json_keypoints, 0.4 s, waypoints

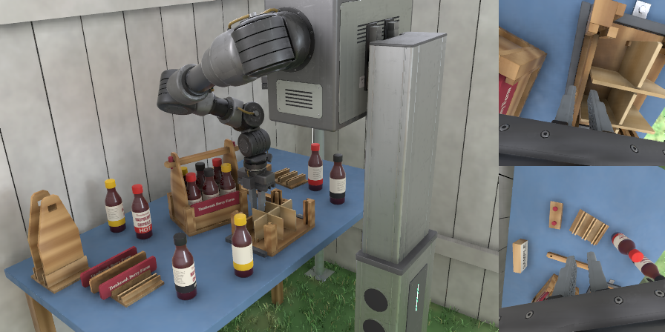R 501 -340 282, 0 0 -100, -84 -55 0, 18. L 332 -1 72, 0 0 -100, -100 1 0, 20. Base. Camera -541 1003 741, 62 -69 -37, -76 -65 -5
{"right": {"points": [501.6, -340.1, 401.7, 516.8, -329.8, 281.6, 485.3, -350.4, 281.7]}, "left": {"points": [332.9, -1.7, 192.2, 312.6, -1.3, 72.3, 352.3, -1.6, 72.1]}, "base": [0.0, 0.0, 0.000]}

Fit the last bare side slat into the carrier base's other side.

{"right": {"points": [501.5, -340.2, 401.7, 516.7, -329.8, 281.7, 485.2, -350.5, 281.8]}, "left": {"points": [351.6, 69.4, 242.7, 328.0, 64.8, 122.9, 373.7, 64.3, 122.7]}}
